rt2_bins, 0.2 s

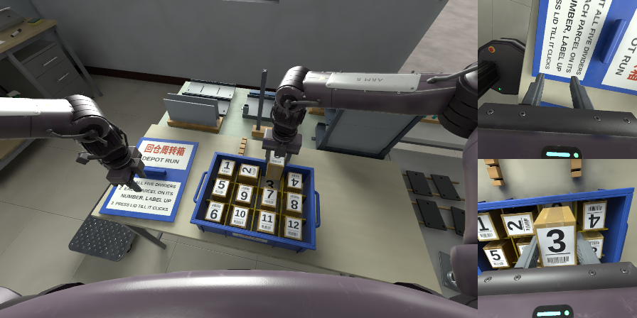R 510 -129 979, 0 0 -100, -21 -98 0, 52. L 433 324 963, 0 0 -100, 100 0 0, 40. Base. Head 0 54. Camera 130 1 1513, 58 0 -81, 0 -100 0

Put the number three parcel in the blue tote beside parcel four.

0 128 128 128 128 128 129 145 128 128 128 128 128 128 163 128 128 128 128 128
